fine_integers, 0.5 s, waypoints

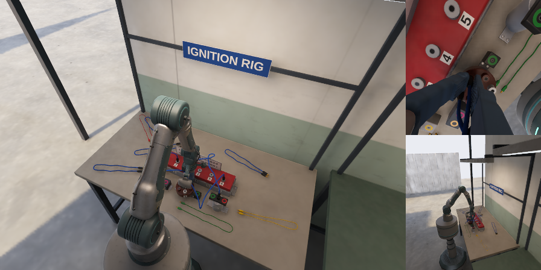R 415 -126 98, -4 1 -100, -99 11 4, 11. Base. Camera -274 -226 1179, 70 4 -71, 7 -100 2
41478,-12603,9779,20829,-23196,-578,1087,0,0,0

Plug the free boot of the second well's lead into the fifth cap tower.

41404,-12593,8399,20765,-23123,-1121,0,-1,1,1
